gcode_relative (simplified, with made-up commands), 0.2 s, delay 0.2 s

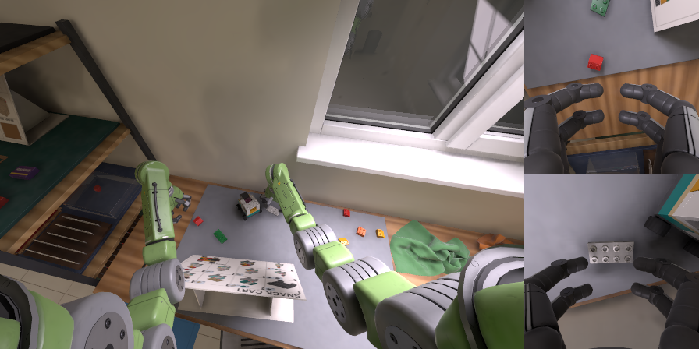R 574 -91 44, 4 -3 -100, 56 83 0, 52, tips 18 -35 137, 18 33 133, -18 32 133, -18 -33 133. L 493 310 161, 0 0 -100, -89 46 0, 18, tips 19 17 131, 18 -17 130, -18 -17 130, -18 17 130. Base. Camera 108 -3 884, 61 -3 -79, -5 -100 0

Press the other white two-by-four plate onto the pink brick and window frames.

T1 G91 G1 X-0.1 Y-0.4 Z-10.3 A-0.3 B-0.2 C-0.2 S51.4
T2 G91 G1 X0.0 Y0.0 Z0.0 A0.0 B0.0 C0.0 S18.0
